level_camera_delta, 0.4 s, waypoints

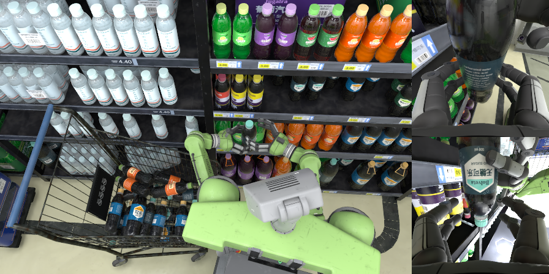R 134 1319 715, -82 3 58, -58 3 -82, 79, tips 18 -47 147, 18 48 147, -18 47 147, -18 -47 147. L 116 1416 730, 92 33 20, 20 2 -98, 52, tips 18 34 146, 18 -35 146, -18 -36 146, -18 36 146. Base. Camera 2432, -5 88 47, 100 5 0

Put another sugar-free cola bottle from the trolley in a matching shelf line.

R481501514500501500474t500509500i500481500m500481500r500519500 L500499501500500500485t500466487i500550476m500552476r500450477 B500500500
